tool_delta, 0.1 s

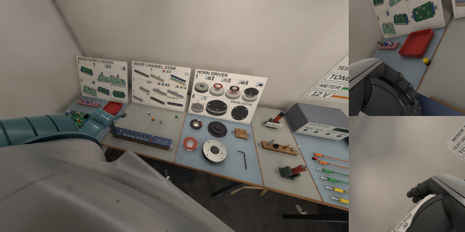R 478 192 83, -82 -10 57, 57 -2 82, 96, tips 15 -12 123, 21 106 124, 4 106 125. L -369 574 395, 0 100 3, 71 2 -70, 12, tips 15 -32 125, 24 -59 126, 6 -59 125. Base. Head 35 50. Camera 640, 0 77 64, 100 0 0

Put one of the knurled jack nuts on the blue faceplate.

R500500500 L500500503501501500488t500492498i499504499m500504498 B500500500 E500500
